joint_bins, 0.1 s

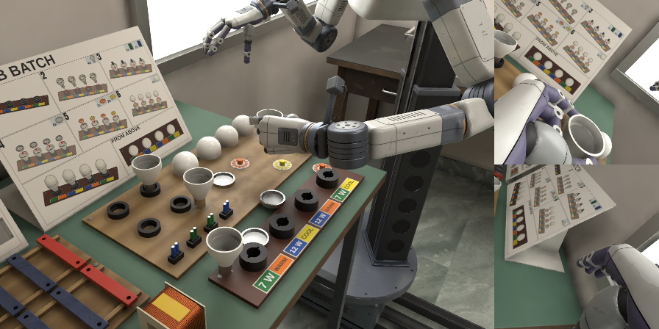R joints 14 13 -46 128 -2 -75 25, 451 28 987, 30 16 -94, 83 44 34, 96, tips 15 -12 123, 21 106 124, 4 106 125, -13 107 122, -28 104 102. L joints -34 27 30 107 114 -62 -8, 346 317 945, 12 -95 -30, -99 -12 -1, 34, tips 15 -14 125, 15 -81 125, 6 -45 63, -10 -42 56, -22 -42 51. Torso joints 782. Base. Camera 392 1127 1358, 0 -84 -55, -100 -1 1

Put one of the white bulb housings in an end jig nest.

128 128 128 128 129 128 128 255 128 128 128 128 128 128 128 128 128 128 128 128 128 128 128 128 128 128 128 128 128 128 51 128 128 128 128 128 128 128 128 128 128 128 128 128 128 128 128 111 139 128
